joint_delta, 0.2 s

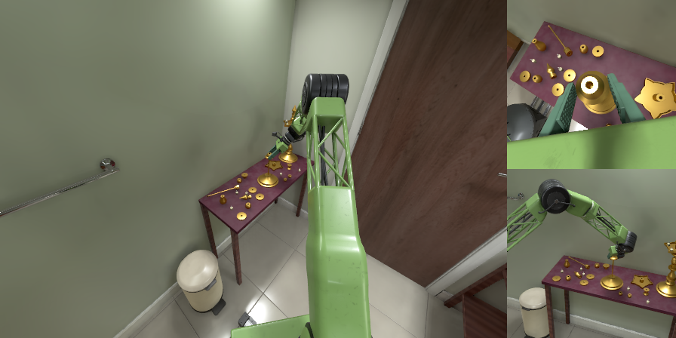R joints 14 49 84 49 61 -123, 985 -64 904, 13 65 -75, 98 -20 0, 53. Torso joints 566. Base. Head -9 35. Camera 27 182 1504, 81 -12 -58, -15 -99 0

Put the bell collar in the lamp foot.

R500502501502499497490 B500500500 E501500
